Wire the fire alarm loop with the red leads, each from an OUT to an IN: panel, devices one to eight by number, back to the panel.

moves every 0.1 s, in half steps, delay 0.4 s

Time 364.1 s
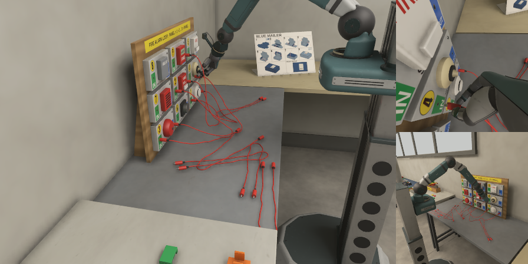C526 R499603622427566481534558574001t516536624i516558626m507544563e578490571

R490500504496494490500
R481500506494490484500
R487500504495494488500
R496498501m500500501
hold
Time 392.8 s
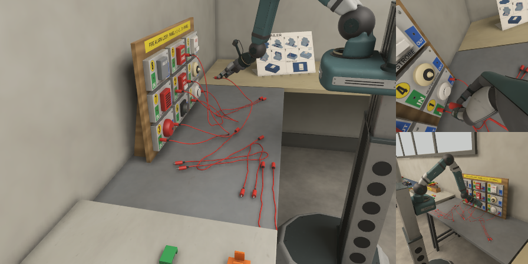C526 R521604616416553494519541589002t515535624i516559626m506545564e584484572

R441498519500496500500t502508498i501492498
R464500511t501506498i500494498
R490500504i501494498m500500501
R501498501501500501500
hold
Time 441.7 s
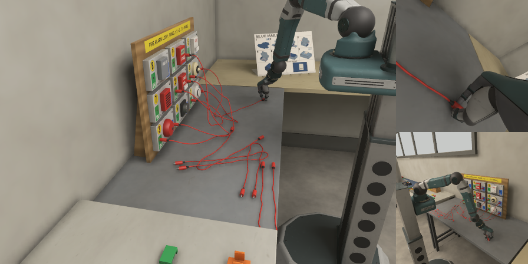C526 R590652662513599504453502588003t515534624i515561626m506543574e609516606

Rm500500497
hold
hold
R499504499506482489500
R496504498514464477500
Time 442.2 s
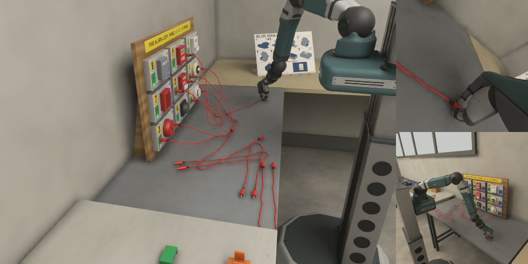C526 R590652662513599505453502588002t515534624i516560626m506544572e609516606

R494504497520458474500
R493504498521458475500
R492504497522460474500
R493506495527462476500
R495506494531464477500
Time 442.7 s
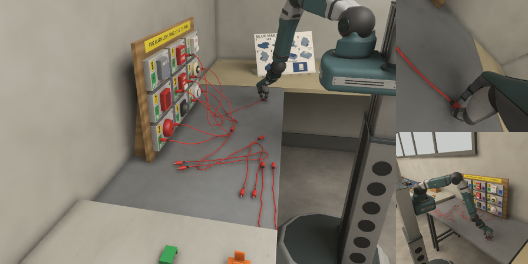C526 R589652662519597512442502581002t515535625i516559626m507544571e608516606

R495506494532466476500
R496506496535468479500
R496506496535474482500
R497504497523484487500
hold
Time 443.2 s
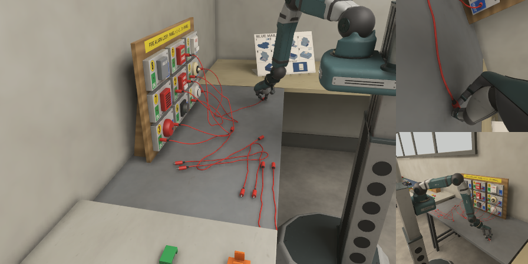C526 R588652662531585543417501556002t515535625i516559626m507544571e605519606

hold
hold
R500502500500500500500t502508498i501493497
Rt502512497i502488496m500500498
Rt503515495i503485495m500500497
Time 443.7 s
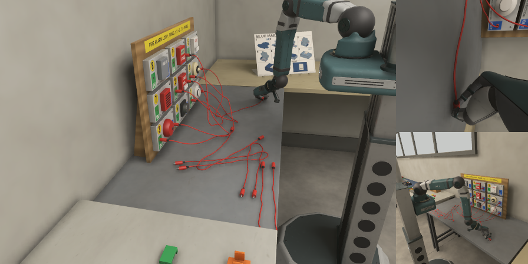C526 R587652663531568567408503540002t515535624i516559626m507544571e603526606

R500498500m500500497
R500484500i502486495m500500497
R499468499m500500497
R497450497m500500497
R493440495500496497500
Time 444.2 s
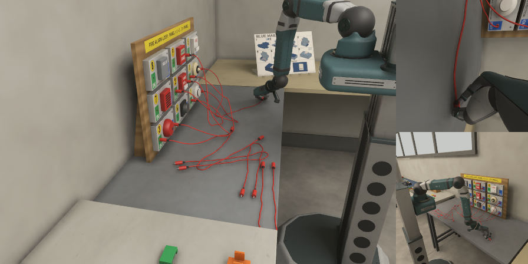C526 R587652663531568567408503540000t515536624i516559626m507544568e603526606

R479436486501488489500m500501498
R463436474502478482500
R452438465502472476500
R446438462503468473500
R444438459503466473500
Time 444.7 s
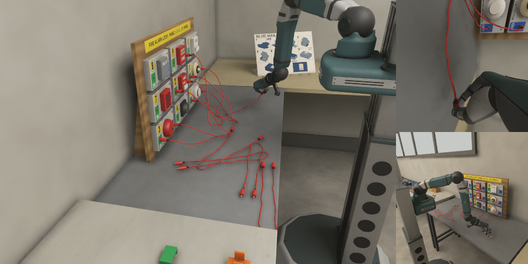C526 R586640662531567568407504537000t516536624i516559626m507544565e603516604

R442438458504466475500
R444440459504464475500
R444440459504464475500
R444440459505464476500
R444442459505464476500
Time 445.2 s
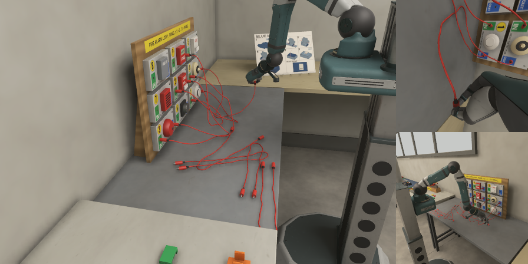C526 R572623652524559577404526510001t516536624i516559626m507545564e598498594

R444444459505464476500
R444446459507464478500
R444448459508462479500
R444450459507462478500
R445450461507462478500
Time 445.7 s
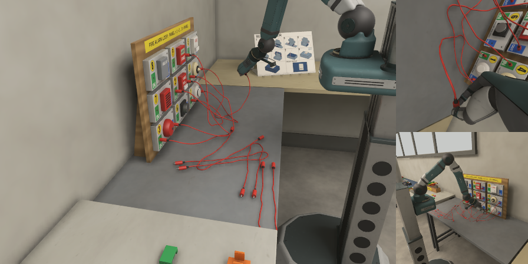C526 R556606641509550586414548480001t516536624i516559626m507545564e594482580

R445450461508462479500
R445452461509462481500
R445454461509462481500
R444454462509464481500
R444454462508464482500
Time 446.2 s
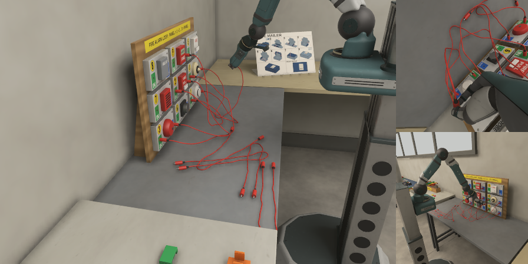C526 R541592630487544589438566458001t516536624i516559626m507545564e594472567

R443458468508466485500
R442464475506470486500
R440472485506476489500
R438480494505482493500
R436488504502488496500
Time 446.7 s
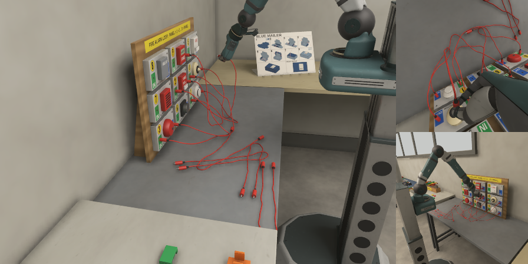C526 R525579620464541584469579448001t516536624i516559626m507545564e596466557

R434496511501492499500
R433500515500494500500
R438500516500496500500
R463498510t500514496m500500499
hold
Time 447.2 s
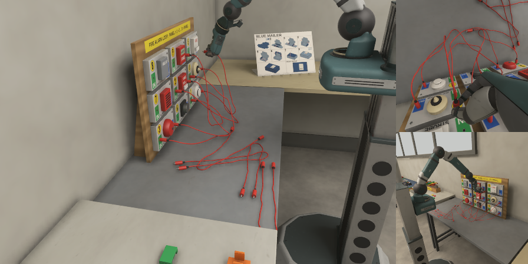C526 R507573618453541578485583446001t516536624i516559626m507545564e591468555

R500500497
hold
Rt501513495
Rt500512496i502487496
Rt500511496i502488496
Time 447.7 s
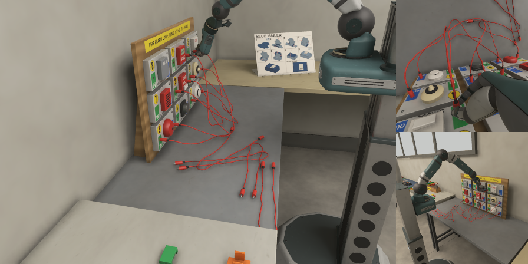C526 R497573621451541577486583446001t516536625i516559626m507545563e585474558

hold
R504500499t501513496i502486495
R529500493
R552500485500502500500t501514495i502485494
R560500486499506501500
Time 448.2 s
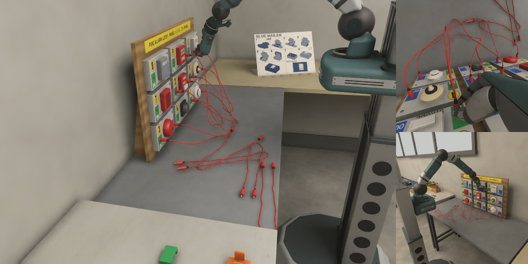C526 R497573621451541577486583446001t515536624i516559626m507545563e585474558

R557508488498508504500
R550520495497514506500
R544532503492520510500
R533546513491526514500
R526558517489532518500
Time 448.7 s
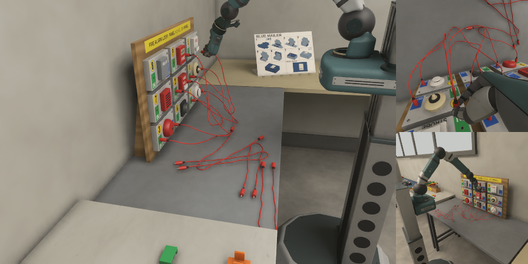C526 R508573618453541578484583447001t515536624i516559626m507545563e589469556

R522564521488534522500
R522566524488536522500
R520566525486536523500
R519566523486536523500
R519566523486534523500
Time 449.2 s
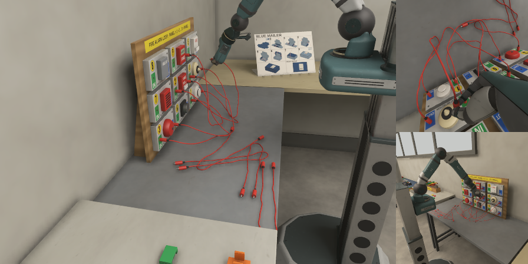C526 R518585620466542584461575447001t515536624i516558625m507545563e590470558

R522564524488534525500
R522564524486534526500
R519564523486534526500
R520566525486532526500
R520566525487532528500
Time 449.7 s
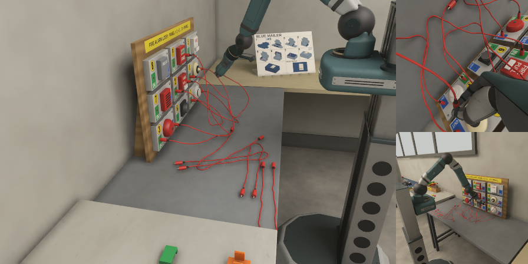C526 R524604627486548587429556457001t515536624i516558625m507545563e583481568

R523564525487532528500
R522564524487532528500
R522564524487530528500
R520564522487528528500
R516560518491522522500
